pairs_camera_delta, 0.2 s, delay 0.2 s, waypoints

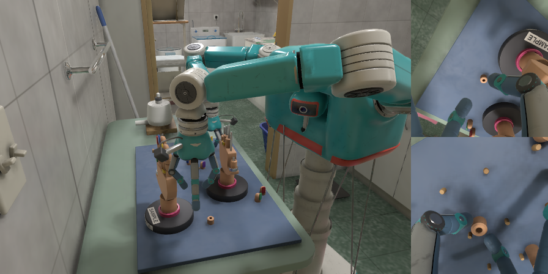R 20 34 1127, 2 91 41, -84 24 -49, 22, tips 0 -19 122, 94 0 111, 0 17 121, -95 0 110. L -23 102 643, 1 91 41, -100 3 -5, 30, tips 0 22 123, 96 0 108, 0 -21 123, -96 0 108. Base. Camera 526, -1 -91 -41

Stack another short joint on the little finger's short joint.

R: position x=+0 y=+4 z=+2 rotation rx=+0.1 ry=-0.8 rz=+0.1 grip=-8 thumb thumb_x=+0 thumb_y=+5 thumb_z=+1 index index_x=+3 index_y=+0 index_z=-3 middle middle_x=+0 middle_y=-4 middle_z=+2 ring ring_x=-1 ring_y=+0 ring_z=-1 | L: position x=+0 y=+0 z=+0 rotation rx=+0.1 ry=+0.6 rz=+0.3 grip=+1 thumb thumb_x=+0 thumb_y=+1 thumb_z=+0 index index_x=+0 index_y=+0 index_z=+0 middle middle_x=+0 middle_y=+0 middle_z=+0 ring ring_x=+0 ring_y=+0 ring_z=+0 | base forward=-1 left=+0 turn_left=+0.0
